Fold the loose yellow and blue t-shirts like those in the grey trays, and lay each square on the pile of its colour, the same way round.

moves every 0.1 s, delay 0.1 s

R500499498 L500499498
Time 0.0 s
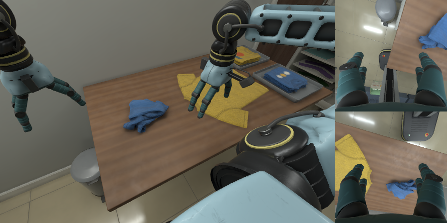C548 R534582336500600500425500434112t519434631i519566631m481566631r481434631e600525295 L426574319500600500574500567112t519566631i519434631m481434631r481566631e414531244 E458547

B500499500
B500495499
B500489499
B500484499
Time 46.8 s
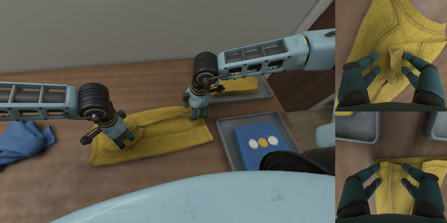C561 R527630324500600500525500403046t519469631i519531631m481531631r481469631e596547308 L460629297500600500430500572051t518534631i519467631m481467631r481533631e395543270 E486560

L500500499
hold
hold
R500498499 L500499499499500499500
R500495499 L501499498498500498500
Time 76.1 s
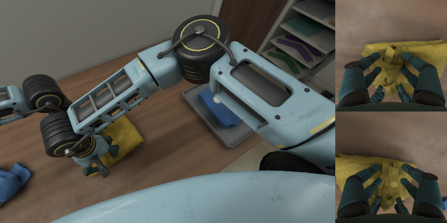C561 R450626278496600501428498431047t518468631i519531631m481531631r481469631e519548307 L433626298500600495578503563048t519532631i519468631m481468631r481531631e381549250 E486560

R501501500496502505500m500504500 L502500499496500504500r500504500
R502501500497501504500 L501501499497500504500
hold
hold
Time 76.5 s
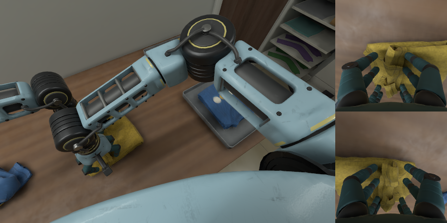C561 R450626278490600497427491433055t518464631i519535631m481536631r481465631e522549309 L433626298495599491577509563055t519536631i519465631m481465631r481535631e383549253 E486560

hold
hold
R499499498 L500499498
R497499497499500501500t500501500m500499500 L498499497499500501500t500499500i500502500m500502500r500498500
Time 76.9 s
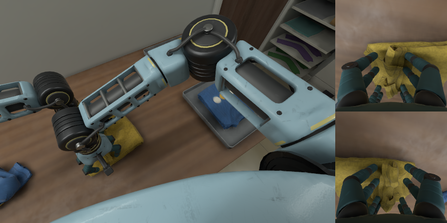C561 R450626278490599497427491433055t518464631i519535631m481536631r481465631e522549309 L433626298495599491577510563055t519536631i519465631m481464631r481536631e383549253 E486560

R495499494498500502500 L495499495499500502500i500501500m500501500r500499500
R493500492498500503500i500499500r500501500 L493499493498500503500
R490500490497500503500t500505499i500492499m500492499r500508499 L491499491498500503500t500494499i500508499m500508499r500492499
R489499490497500504500t500510498i500484497m500485497r500516497 L489499490497500503500t500489498i500516497m500516497r500484497
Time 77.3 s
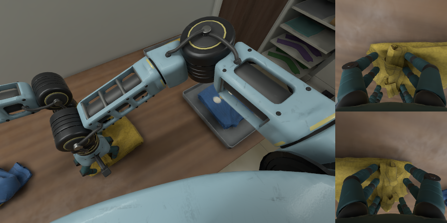C561 R447626276488599495427488433054t518465631i519535631m481535631r481465631e520550308 L431626296493599489577513562053t519535631i519466631m481465631r481535631e382549252 E486560

R488499490497501504500t500515497i500477495m500477495r500524495 L488499489497500504500t500485497i500522495m500522495r500478495
R488499489497500504500i500483496m500483496r500517496 L489499490497500504500t500490498i500515496m500515496r500485496
R488499489497500504500t500503500i500495499m500495499r500505499 L489499489497500504500t500497499i500504499m500504499r500496499
R489499489497500504500t500494501i500509502m500509502r500491502 L489499489497500504500t500506502i500491503m500491503r500509503
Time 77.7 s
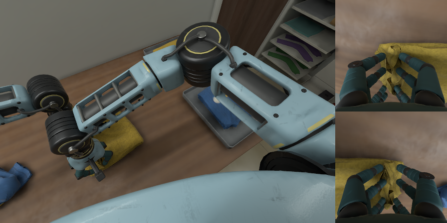C561 R443626272484598491427482434019t518479629i519515627m481515627r481486627e518552307 L426626293489598486577518562020t519521629i519485627m481485627r481516627e381549249 E486560

R489500489498500504500t500490503i500516504m500516504r500483504 L489499489497501504500t500510502i500484504m500485504r500515504
R489500489498499504500t500493502m500513503r500486503 L488500489497500504500t500508502i500487503
R488500489498499504500t500496501 L488500490497500503500t500504501e498497494
R488499489497499504500t500499500i500503500m500502500r500497500 L488500489497500503500t500500501i500498500m500497500r500502500
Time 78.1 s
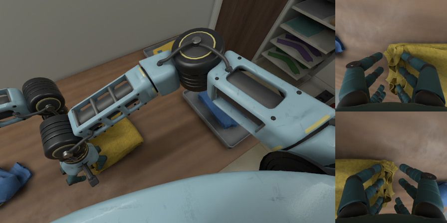C561 R438626269480597488428477434042t518471631i519528631m481528631r481472631e516554306 L422626289484597482576523561042t519530631i519472631m481472631r481528631e380549247 E486560

R489500489497499504500i500501500m500501500 L489499490498500503500t500499500m500499500
R490500490t500501500i500499500m500499500r500502500 L490499490498500504500i500501500m500501500r500499500
R493500493498500503500r500501500 L493499492498500503500m500501500
R495499494t500503500i500496500m500496500r500504500 L495499494
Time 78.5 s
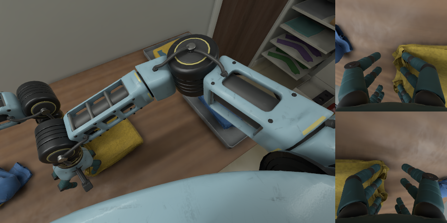C561 R434627265476596485430473434043t518470631i519529631m481529631r481471631e515555304 L418626286481596480575528560042t519529631i519471631m481471631r481529631e379548244 E486560

Rt500507498i500491498m500491498r500509498 L497500497499500501500
Rt500508498i500489498m500489498r500511498
Rt500505499i500493499m500493499r500507499
Ri500497500m500497500 L501499499
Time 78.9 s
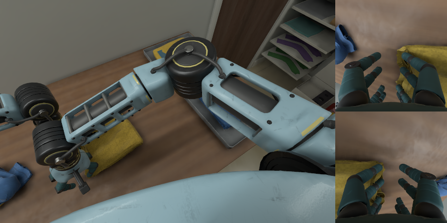C561 R433626264475595484430471435028t518477629i519521629m481521629r481479629e514556304 L416626285480596478575529560042t519529631i519471631m481471631r481529631e379548244 E486560

Rt500501501i500500501m500500501r500500501
Ri500501501m500501501r500499501
R501494500t500500501i500502501m500502501r500498501 L502493500i500499500m500499500r500501500
R502484500500499501500t500496501i500505501m500505501r500495501 L502483501
R505475502501499500500t500492501i500509501m500509501r500491501 L504475503501500500500t500501500i500498500m500498500r500502500
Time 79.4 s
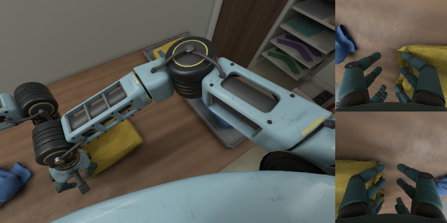C561 R433625265475595484431471434028t518477631i519521631m481521631r481479631e515555304 L417624285480596479575529560042t519529631i519471631m481471631r481529631e379548243 E486560

R509472505502500498500t500492500i500509500m500510500r500490500 L507472506502500498500
R515475511504501495500t500494500i500508500m500508500r500492500 L513475512503500496500t500502500i500498500m500498500r500502500
R522479517505502493500 L520479519505500494500
R530484524506502492500t500497500i500503500m500503500r500497500 L529484526506500493500t500502500i500498500m500498500r500502500
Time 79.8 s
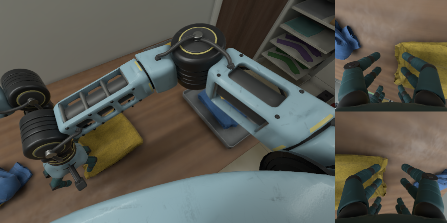C561 R437616268479597488429476434045t518469631i519531631m481531631r481469631e517549306 L420616289484597482576524561045t519531631i519469631m481469631r481531631e379545244 E486560

R539488531506502492500t500498500 L537488533506500492500r500502500
R543492533506502492500t500498500i500502500m500502500r500498500 L541492536506500492500t500502500i500498500m500498500r500502500e517493535
R542495531505501493500 L539495534505500494500
R532497524504501495500 L530497525504500495500
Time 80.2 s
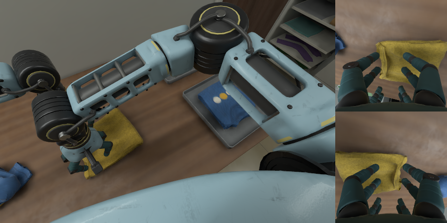C561 R450613279487599495426487434049t518467631i519532631m481532631r481468631e526544312 L433613301492599488577514562049t519533631i519468631m481467631r481532631e384543255 E486560

R518499513 L517498513
L507499504
R502500500500500499500
hold
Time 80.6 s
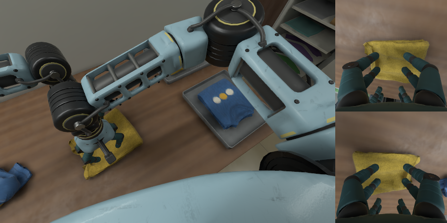C561 R455612282489599497425490434050t518467631i519533631m481533631r481467631e530543313 L437612304495599490578510562049t519533631i519467631m481467631r481533631e386543258 E486560

hold
hold
hold
R508500504 L508500505500500501500
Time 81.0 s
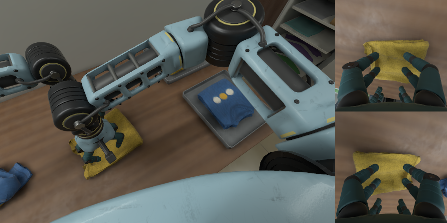C561 R455612282489599497425490434050t518467631i519533631m481533631r481467631e530543313 L437612304495599490578510562049t519533631i519467631m481467631r481533631e386543258 E486560

R515502510499501501500t500501500i500499500m500499500r500501500 L516501511t500499500i500501500m500501500r500498500
R524505518499502501500t500505499i500493499m500493499r500507499 L525504518499500502500t500495499i500507499m500507499r500493499
R529508522498503502500t500501500i500499500m500499500r500501500 L530508522499499502500t500499500i500501500m500501500r500499500
R529512522498503502500t500505499i500493499m500493499r500507499 L530513521499499503500t500495499i500508499m500508499r500493499
